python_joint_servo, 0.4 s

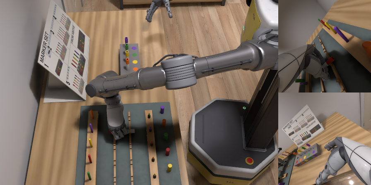R joints 30 81 -40 118 -87 28 -103, 526 -187 139, -2 90 -43, 91 -16 -38, 104, tips 9 -10 133, 25 112 135, 6 113 135, -11 113 131. L joints 93 53 -124 63 -81 87 -63, 624 440 19, -26 -5 -97, 19 -98 0, 3, tips 17 -37 122, 19 -64 124, 7 -47 79, -10 -43 71. Torso joints 661. Base. Camera 460 1104 1145, 8 -62 -78, -99 -13 0
right.servo_j([0.521, 1.412, -0.693, 2.051, -1.516, 0.494, -1.806])
right.gripper.move(0.104)
right.move_thumb(0.009, -0.010, 0.133)
right.move_index(0.025, 0.112, 0.135)
right.move_middle(0.006, 0.113, 0.135)
right.move_ring(-0.011, 0.113, 0.131)
left.servo_j([1.617, 0.932, -2.164, 1.094, -1.416, 1.513, -1.106])
left.gripper.move(0.003)
left.move_thumb(0.017, -0.037, 0.122)
left.move_index(0.019, -0.064, 0.124)
left.move_middle(0.007, -0.047, 0.079)
left.move_ring(-0.010, -0.043, 0.071)
torso.move(0.661)
base.move(0.000, 0.000, 0.000)

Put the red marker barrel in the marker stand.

right.servo_j([0.520, 1.412, -0.693, 2.052, -1.516, 0.492, -1.806])
right.move_middle(0.007, 0.113, 0.135)
left.servo_j([1.631, 0.940, -2.163, 1.103, -1.416, 1.523, -1.108])
left.gripper.move(0.000)
left.move_thumb(0.017, -0.041, 0.121)
left.move_index(0.019, -0.058, 0.122)
left.move_middle(0.007, -0.047, 0.073)
left.move_ring(-0.010, -0.043, 0.066)
